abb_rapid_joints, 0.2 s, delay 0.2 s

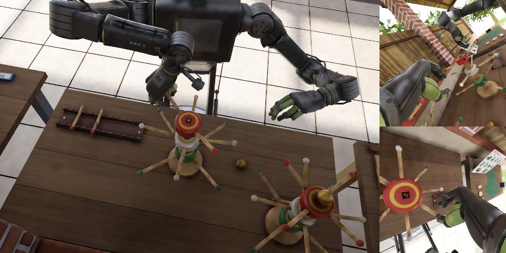R joints 124 26 -101 115 116 -101 135, 333 -90 336, -35 17 -92, 52 -78 -35, 24, tips 15 27 124, 24 66 126, 7 67 125, -10 40 66, -21 39 59. L joints 11 52 20 112 121 -78 -49, 388 265 335, 26 -60 -76, -21 73 -65, 30, tips 15 -25 125, 23 -69 125, 6 -69 125, -10 -40 66, -22 -39 59. Torso joints 426. Base. Camera 893 -44 1073, -52 3 -85, -2 100 5
T_ROB_R: MoveAbsJ [124.0,25.9,-101.4,114.8,115.8,-100.9,134.5], vmax, fine, tool0;
T_ROB_R: g_MoveTo 24.0;
T_ROB_R: Set_thumb [14.9,27.5,124.3];
T_ROB_R: Set_index [24.0,66.0,125.9];
T_ROB_R: Set_middle [6.6,67.0,125.3];
T_ROB_R: Set_ring [-9.9,40.4,65.7];
T_ROB_R: Set_little [-20.9,39.1,59.4];
T_ROB_L: MoveAbsJ [10.8,51.5,19.9,111.6,121.2,-78.0,-48.7], vmax, fine, tool0;
T_ROB_L: g_MoveTo 29.6;
T_ROB_L: Set_thumb [15.4,-24.8,124.6];
T_ROB_L: Set_index [23.3,-69.3,125.2];
T_ROB_L: Set_middle [6.5,-69.5,125.3];
T_ROB_L: Set_ring [-9.6,-40.3,65.8];
T_ROB_L: Set_little [-21.6,-38.9,59.4];
Set_torso [425.7];
Set_base [0.0,0.0,0.0];

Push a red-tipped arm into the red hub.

T_ROB_R: MoveAbsJ [117.4,41.9,-98.2,111.6,104.0,-94.9,101.2], vmax, fine, tool0;
T_ROB_R: g_MoveTo 12.6;
T_ROB_R: Set_thumb [15.0,33.4,123.8];
T_ROB_R: Set_index [23.4,60.9,124.7];
T_ROB_R: Set_middle [6.6,61.8,124.7];
T_ROB_R: Set_ring [-10.0,40.2,65.9];
T_ROB_R: Set_little [-21.4,39.1,58.9];
T_ROB_L: MoveAbsJ [32.0,49.7,0.7,110.6,124.6,-89.4,-59.1], vmax, fine, tool0;
T_ROB_L: g_MoveTo 29.5;
T_ROB_L: Set_thumb [15.5,-24.6,124.6];
T_ROB_L: Set_index [23.6,-69.1,125.6];
T_ROB_L: Set_middle [6.4,-69.3,125.4];
T_ROB_L: Set_ring [-9.7,-40.3,66.2];
T_ROB_L: Set_little [-21.4,-39.0,59.4];
Set_base [-0.1,-0.1,0.0];
